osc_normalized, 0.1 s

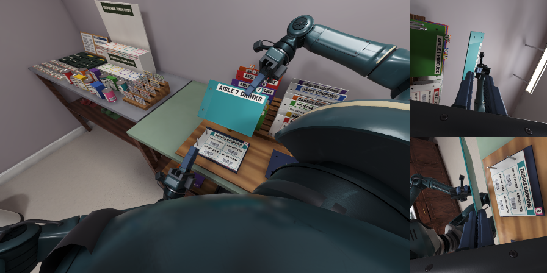R 344 -400 267, 4 73 -68, 30 -66 -69, 2. L 333 -171 136, 37 -78 50, -21 45 87, 18. Base. Head -35 49. Camera 93 -45 515, 54 -38 -75, -58 -81 0

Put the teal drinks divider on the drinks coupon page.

[-0.036, 0.103, -0.074, 0.100, 0.043, 0.001, 1.00, 0.004, -0.006, 0.003, 0.000, 0.000, 0.000, 0.68, 0.000, 0.000, 0.000, 0.000, 0.000]
